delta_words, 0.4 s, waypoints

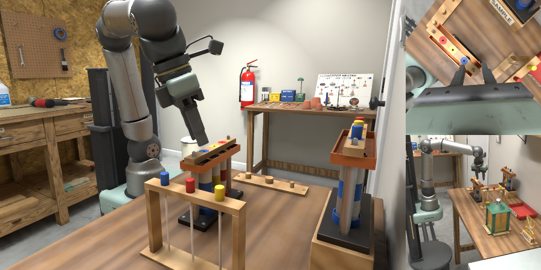R -12 121 489, 31 95 9, 29 0 -96, 39. Camera 312, -1 24 97, 100 2 0

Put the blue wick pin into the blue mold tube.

R left 23 up 2 near 42 cw 35
